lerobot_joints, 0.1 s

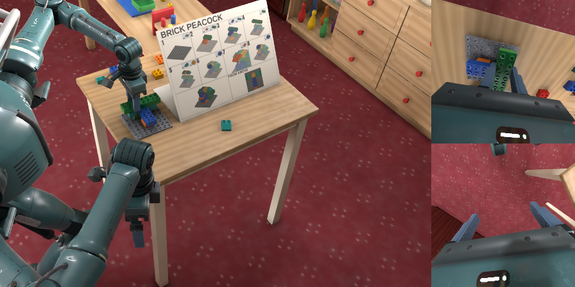R joints 109 46 -88 116 -71 98 -109, 382 -167 213, 0 0 -100, 0 100 0, 110. L joints 90 88 -96 127 87 -86 68, 324 364 65, 0 1 -100, -48 88 1, 30. Torso joints 243. Base. Camera 462 -736 1077, 8 67 -74, 100 -6 6
{"right_j1.pos": 108.9, "right_j2.pos": 46.5, "right_j3.pos": -88.2, "right_j4.pos": 115.5, "right_j5.pos": -71.5, "right_j6.pos": 98.1, "right_j7.pos": -109.3, "right_grip.pos": 100, "left_j1.pos": 90.2, "left_j2.pos": 87.7, "left_j3.pos": -95.6, "left_j4.pos": 127.2, "left_j5.pos": 86.6, "left_j6.pos": -86.1, "left_j7.pos": 68.4, "left_grip.pos": 28, "t1.pos": 243.0, "forward.pos": 0.0, "left.pos": 0.0, "turn_left.pos": 0.0}

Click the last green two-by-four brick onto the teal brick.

{"right_j1.pos": 108.9, "right_j2.pos": 46.3, "right_j3.pos": -88.3, "right_j4.pos": 115.3, "right_j5.pos": -71.5, "right_j6.pos": 98.2, "right_j7.pos": -109.3, "right_grip.pos": 100, "left_j1.pos": 88.8, "left_j2.pos": 87.8, "left_j3.pos": -96.6, "left_j4.pos": 127.0, "left_j5.pos": 85.3, "left_j6.pos": -84.3, "left_j7.pos": 68.2, "left_grip.pos": 0, "t1.pos": 242.6, "forward.pos": 0.2, "left.pos": -0.1, "turn_left.pos": 0.0}
